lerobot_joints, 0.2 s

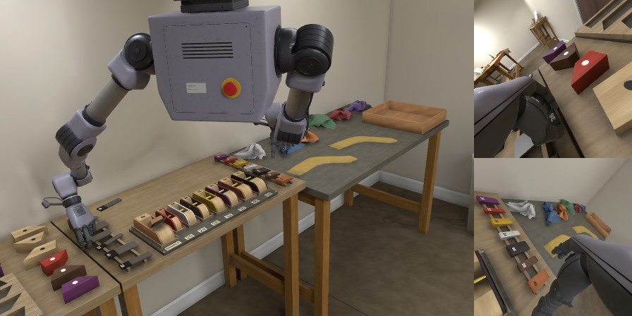R joints 31 -15 57 160 56 -163, 628 -9 1017, -6 4 -100, 99 -11 -6, 96, tips 15 -12 123, 26 105 124, 5 106 125, -16 106 122, -40 102 103. L joints -20 46 53 77 -84 -165, 38 586 873, 0 0 -100, 56 83 0, 34, tips 15 -23 124, 22 -69 124, 5 -76 126, -11 -40 59, -27 -38 55. Torso joints 787. Base. Camera -1018 -349 1698, 88 28 -39, 28 -96 -6
{"right_j1.pos": 31.2, "right_j2.pos": -15.1, "right_j3.pos": 56.9, "right_j4.pos": 159.8, "right_j5.pos": 56.1, "right_j6.pos": -162.6, "right_grip.pos": 100, "right_thumb_x.pos": 15.0, "right_thumb_y.pos": -12.0, "right_thumb_z.pos": 123.1, "right_index_x.pos": 25.9, "right_index_y.pos": 105.4, "right_index_z.pos": 124.4, "right_middle_x.pos": 5.0, "right_middle_y.pos": 106.3, "right_middle_z.pos": 125.3, "right_ring_x.pos": -16.1, "right_ring_y.pos": 106.2, "right_ring_z.pos": 121.7, "right_little_x.pos": -39.7, "right_little_y.pos": 102.0, "right_little_z.pos": 103.2, "left_j1.pos": -20.1, "left_j2.pos": 45.8, "left_j3.pos": 53.4, "left_j4.pos": 76.9, "left_j5.pos": -83.6, "left_j6.pos": -164.7, "left_grip.pos": 35, "left_thumb_x.pos": 15.1, "left_thumb_y.pos": -23.2, "left_thumb_z.pos": 123.9, "left_index_x.pos": 22.4, "left_index_y.pos": -68.7, "left_index_z.pos": 124.4, "left_middle_x.pos": 5.0, "left_middle_y.pos": -75.7, "left_middle_z.pos": 125.7, "left_ring_x.pos": -11.5, "left_ring_y.pos": -40.2, "left_ring_z.pos": 59.2, "left_little_x.pos": -27.2, "left_little_y.pos": -38.1, "left_little_z.pos": 54.5, "t1.pos": 786.7, "forward.pos": 0.0, "left.pos": 0.0, "turn_left.pos": 0.0}

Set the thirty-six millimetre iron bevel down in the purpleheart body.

{"right_j1.pos": 31.2, "right_j2.pos": -15.1, "right_j3.pos": 56.9, "right_j4.pos": 159.8, "right_j5.pos": 56.1, "right_j6.pos": -162.6, "right_grip.pos": 100, "right_thumb_x.pos": 15.0, "right_thumb_y.pos": -12.0, "right_thumb_z.pos": 123.1, "right_index_x.pos": 25.9, "right_index_y.pos": 105.4, "right_index_z.pos": 124.4, "right_middle_x.pos": 5.0, "right_middle_y.pos": 106.3, "right_middle_z.pos": 125.3, "right_ring_x.pos": -16.1, "right_ring_y.pos": 106.2, "right_ring_z.pos": 121.8, "right_little_x.pos": -39.7, "right_little_y.pos": 102.0, "right_little_z.pos": 103.2, "left_j1.pos": -20.1, "left_j2.pos": 45.8, "left_j3.pos": 53.8, "left_j4.pos": 77.2, "left_j5.pos": -83.6, "left_j6.pos": -163.8, "left_grip.pos": 50, "left_thumb_x.pos": 15.2, "left_thumb_y.pos": -15.9, "left_thumb_z.pos": 124.8, "left_index_x.pos": 23.5, "left_index_y.pos": -77.0, "left_index_z.pos": 124.9, "left_middle_x.pos": 5.0, "left_middle_y.pos": -80.5, "left_middle_z.pos": 125.7, "left_ring_x.pos": -11.5, "left_ring_y.pos": -40.2, "left_ring_z.pos": 63.9, "left_little_x.pos": -27.2, "left_little_y.pos": -37.1, "left_little_z.pos": 58.2, "t1.pos": 786.7, "forward.pos": 0.1, "left.pos": 0.0, "turn_left.pos": 0.0}
